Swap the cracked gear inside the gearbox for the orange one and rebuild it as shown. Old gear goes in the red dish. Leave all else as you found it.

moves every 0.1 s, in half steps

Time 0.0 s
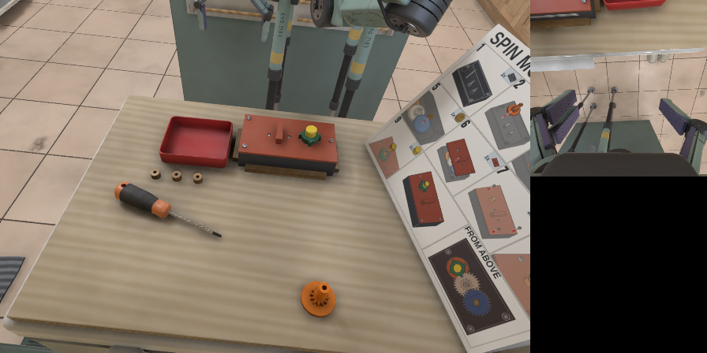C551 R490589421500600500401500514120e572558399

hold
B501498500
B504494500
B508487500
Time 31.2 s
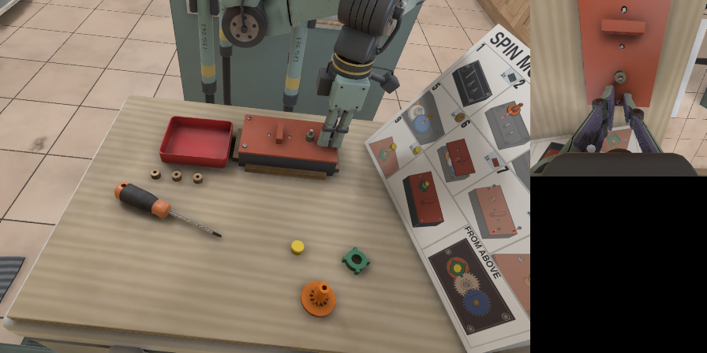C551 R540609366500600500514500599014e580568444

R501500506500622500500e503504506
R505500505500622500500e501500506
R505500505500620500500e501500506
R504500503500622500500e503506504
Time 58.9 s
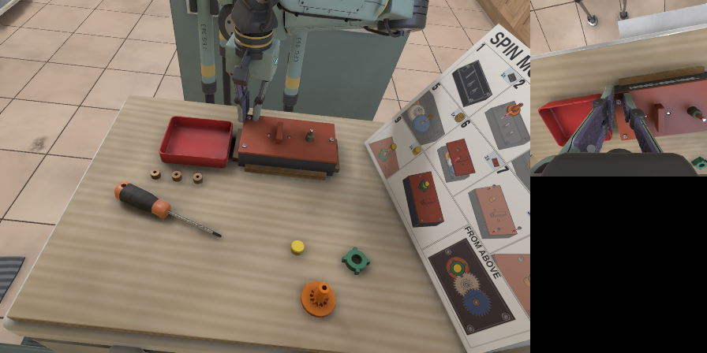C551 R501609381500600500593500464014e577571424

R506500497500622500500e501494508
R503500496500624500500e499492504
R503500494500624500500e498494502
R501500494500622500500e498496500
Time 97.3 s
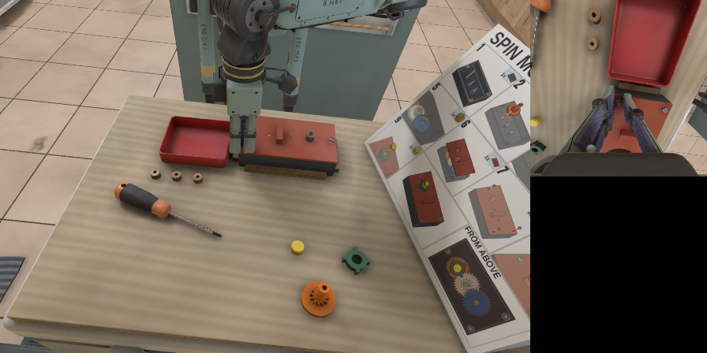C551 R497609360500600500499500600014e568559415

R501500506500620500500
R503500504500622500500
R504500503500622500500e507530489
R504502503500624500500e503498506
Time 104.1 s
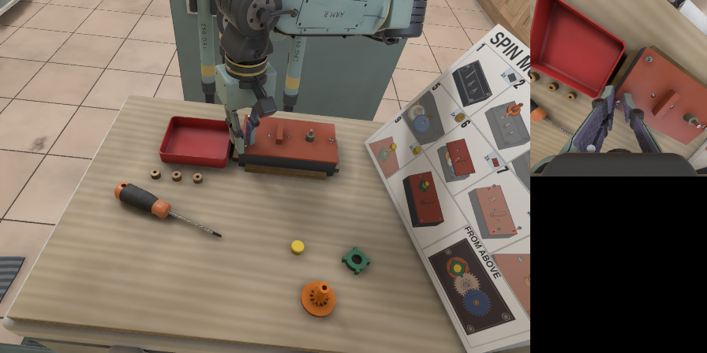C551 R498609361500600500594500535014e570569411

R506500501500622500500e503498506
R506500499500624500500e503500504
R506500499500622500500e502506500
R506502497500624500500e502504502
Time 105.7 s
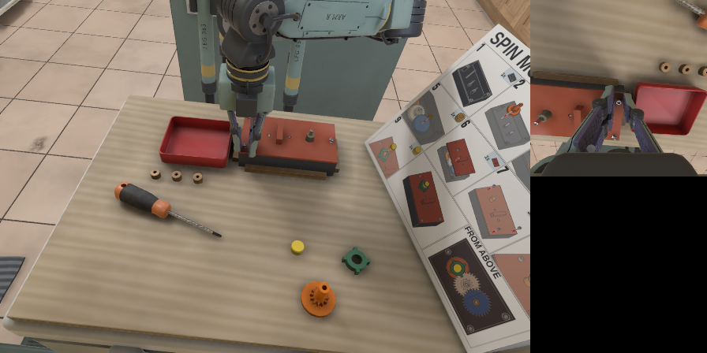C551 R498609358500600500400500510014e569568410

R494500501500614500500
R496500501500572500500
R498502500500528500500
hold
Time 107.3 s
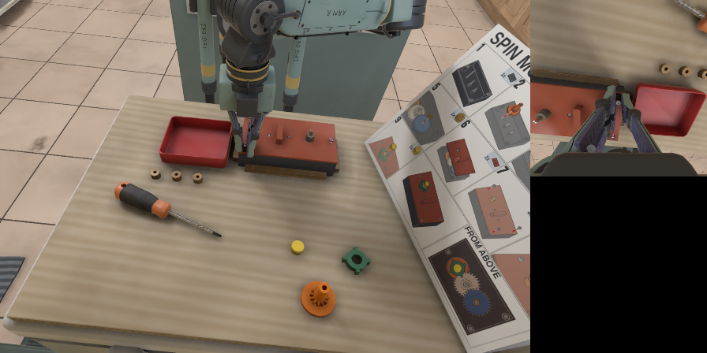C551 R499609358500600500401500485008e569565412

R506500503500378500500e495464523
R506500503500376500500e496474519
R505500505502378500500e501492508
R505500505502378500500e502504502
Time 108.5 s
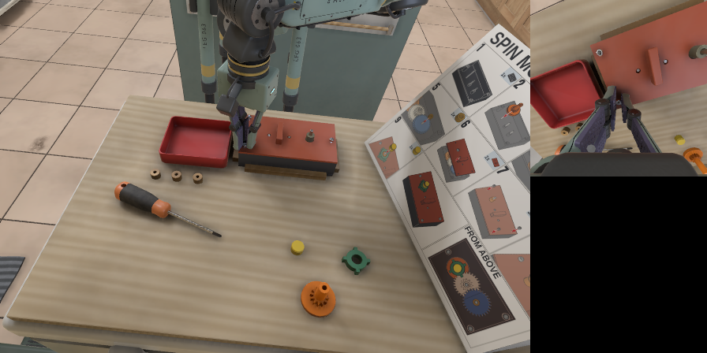C551 R499609361500600499592499460008e569558417

R494500501500376502500e497502494
R494500499500380502500e499504494
R494500499500380500500e497504492
R496500497500376500500e499508490
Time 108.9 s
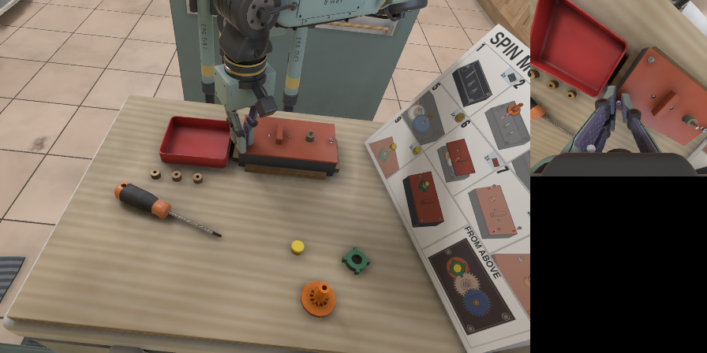C551 R498609361500600500582500557008e568559416

R496500497500378500500e499504492
R497500494500378500500e499504492
R499502494500376500500e499504494
R499502494500386500510
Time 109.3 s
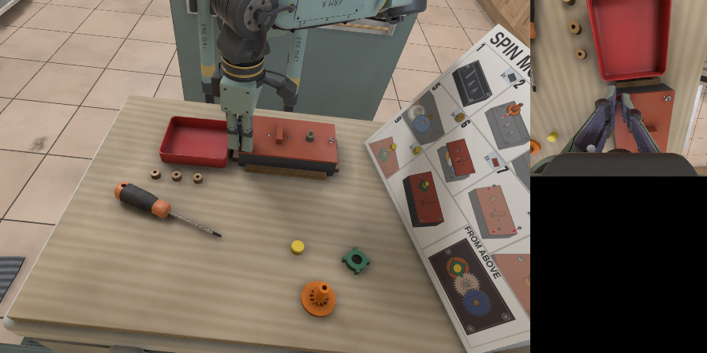C551 R497608360500600500507500600008e568559414

R499502496500426500506e495480509
hold
R500502500500496502500
R500500500500508500500
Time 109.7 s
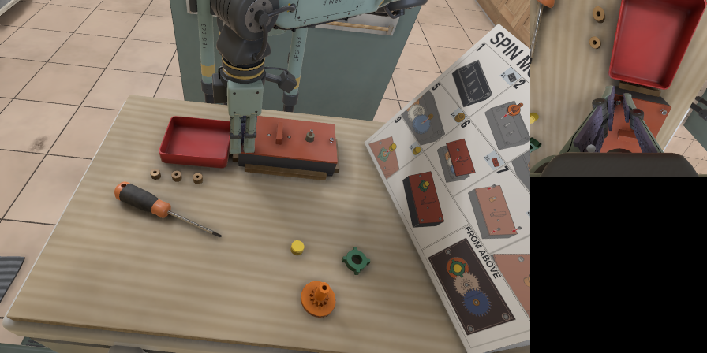C551 R497609359500600500486500599014e567557415

R501500504500550500500
R501500506500596500500
R503500506500616500500
R503500504500620500500
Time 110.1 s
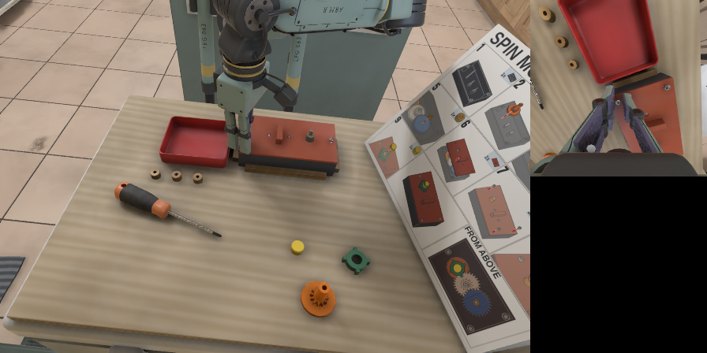C551 R497609360500600500551500586014e569564412

R503500504500622500500e505528489
R504500503500624500500e504508501
R506500503500624500500e504508501
R506500501500622500500e503502504
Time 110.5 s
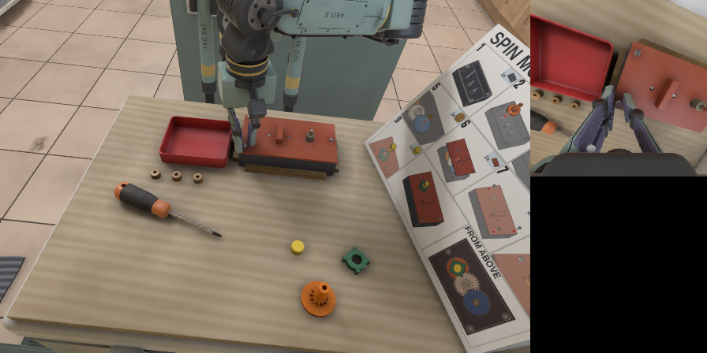C551 R498609361500600500599500513014e570569411

R506500499500622500500e501496506
R506498499500620500500e503502504
R506500497500624500500e502502502
R505500495500622500500e502500502
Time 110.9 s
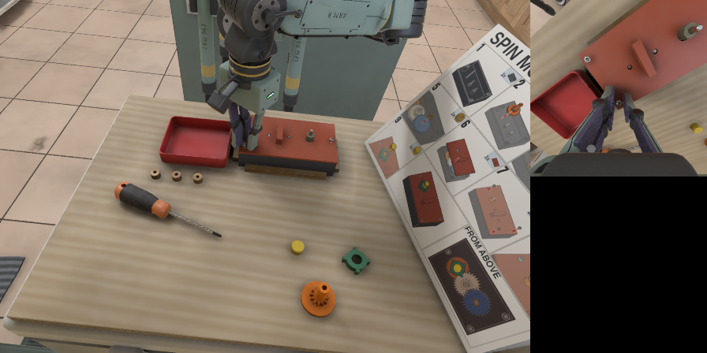C551 R500609361500600500572500431014e571569412

R503500496500624500500e500496502
R503500494500622500500e498492502
R501500494500624500500e500502498
R499500494500622500500e499502496
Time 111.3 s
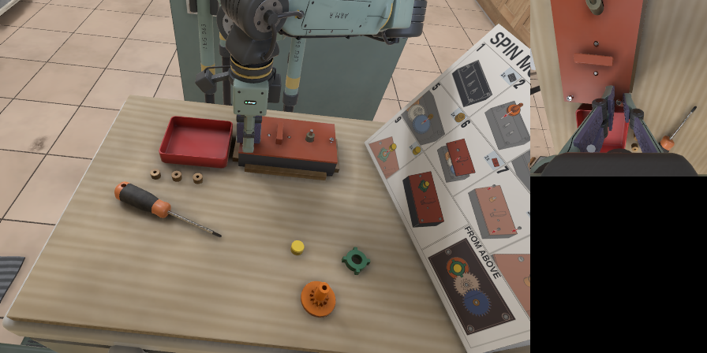C551 R500608360500600500501500400014e571569412

R497500494500620500500e498492500
R497500494500624500500e497498496
R495500495500624500500e497498496
R495500495500624500500e497504492
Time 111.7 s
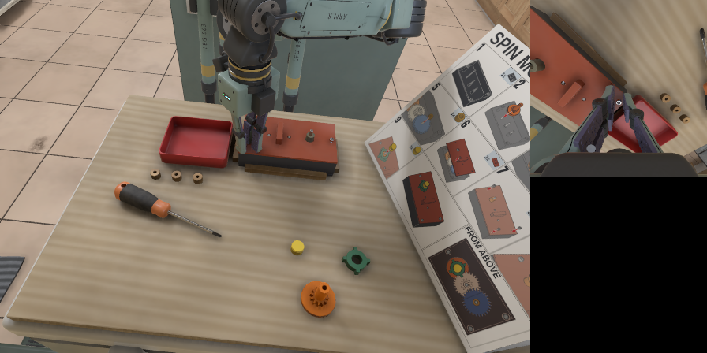C551 R499608358500600500423500437014e570568411

R496500497500622500500e497502494
R494500499500620500500e497498496
R494500501500622500500e499502496
R494500503500614500500
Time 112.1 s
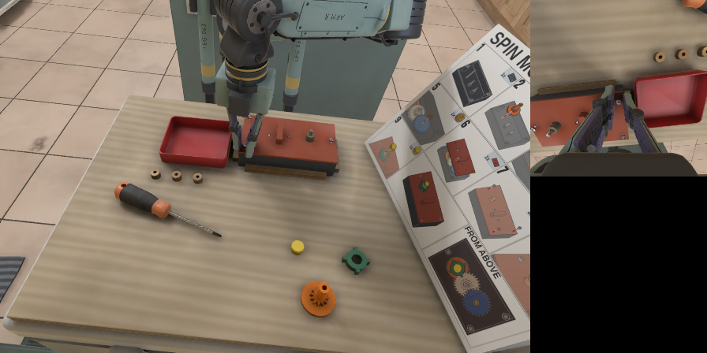C551 R498608358500600500405500531014e569568410

R496500501500572500500
R498500500500530500500
hold
hold
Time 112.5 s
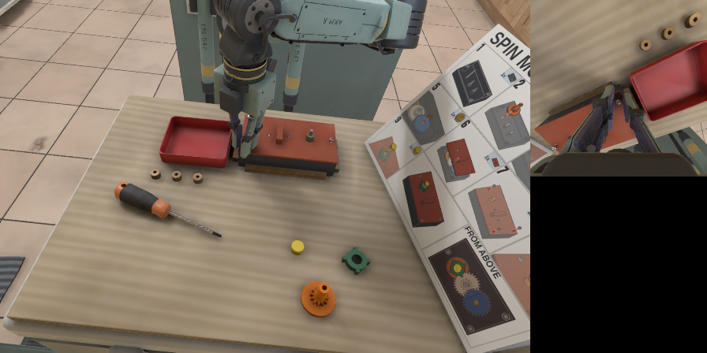C551 R498608358500600500414500551014e569572408

R500500500500498500486
hold
hold
hold
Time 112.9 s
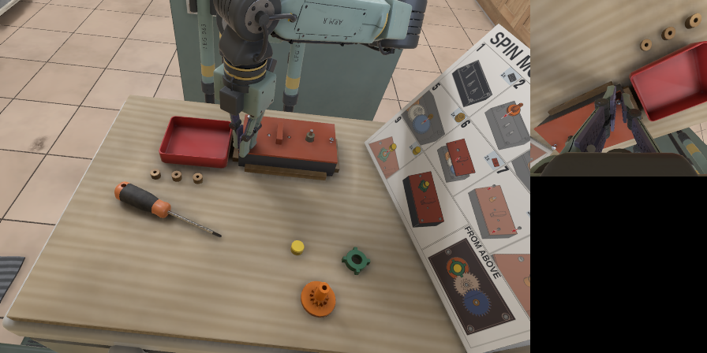C551 R498608358500600500414500551008e569572408

hold
hold
R500500500500492500500
R502500500500450500500
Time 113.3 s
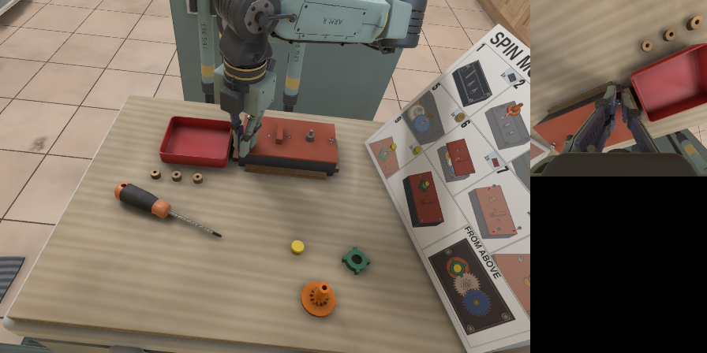C551 R498608358500600500411500545008e569572408

R506500499500406500500e500456526
R506500499500382500500
R506500501500380500500
R506500501500376500500e497466523
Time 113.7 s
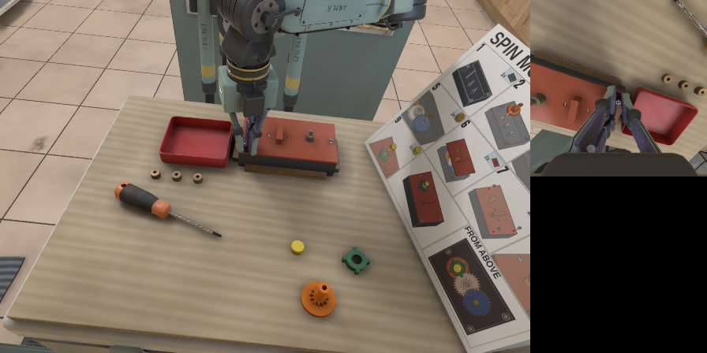C551 R499608358500600500407500463008e569562414

R506500503500376500500e498476518
R505500505500380500500e501492510
R505500505500380500500e503502504
R503500506502380500500e503496508
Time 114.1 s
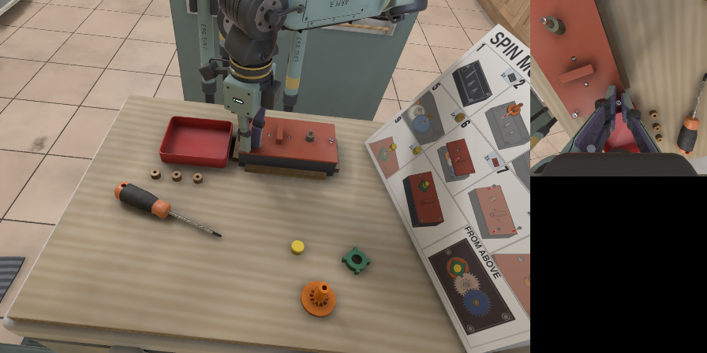C551 R500608359500600500471500404008e569560416

R501500506500376500500e501496506
R501500506500378500500e503500504
R499500506500376500500e501496504
R497500506500380500500e500500502
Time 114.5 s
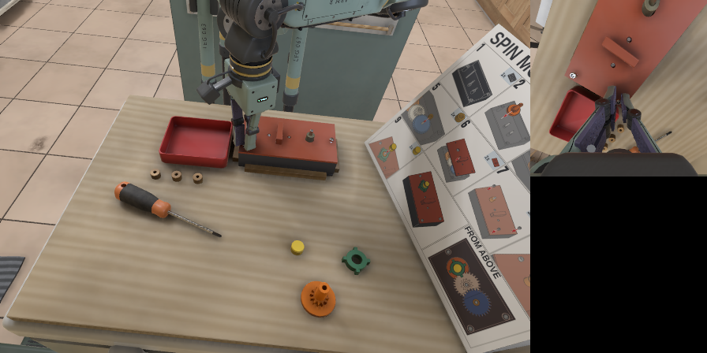C551 R500608360500600500557500418008e569559417

R497500504500380500500e500504498
R495500505502378500500e498496498
R494500503502376500500e498496498
R494500503500378500500e499502496
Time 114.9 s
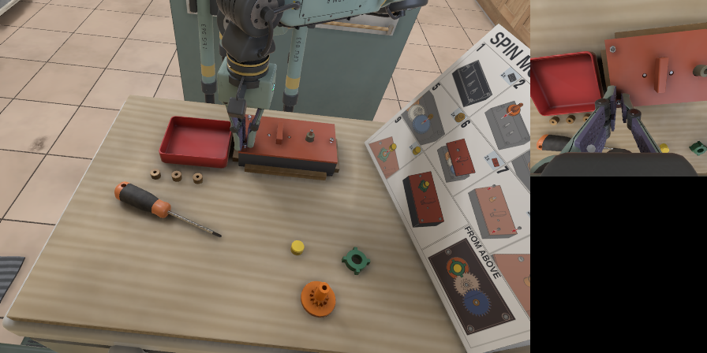C551 R499608361500600500600500493008e569558417

R494500501500376500500e497500496
R494498499500378500500e497496496
R496498497500378500500e497502492
R495500495500378500500e500512488
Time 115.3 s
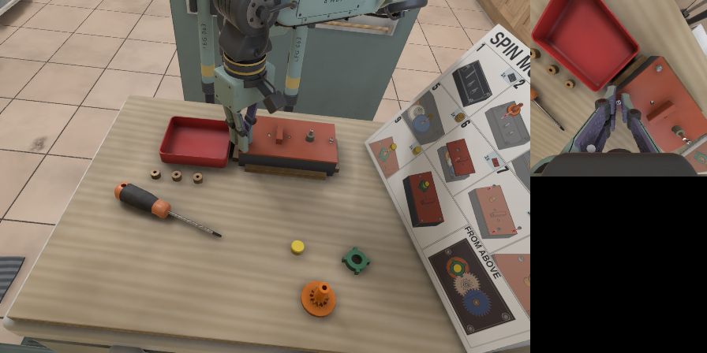C551 R497608361500600500567500574008e568558416

R495502495500380500500e499506492
R497500494500378500500e497498496
R499498494500384500500
R499500496500428500500e493478509
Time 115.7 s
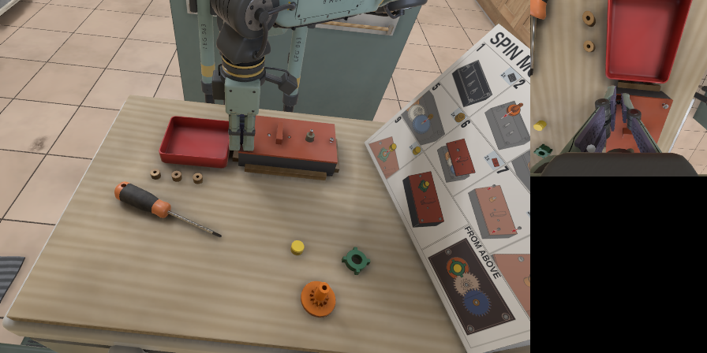C551 R497608359500600500490500600008e567557415

R500500498500472500500
R500500500
hold
R500500500500500500510
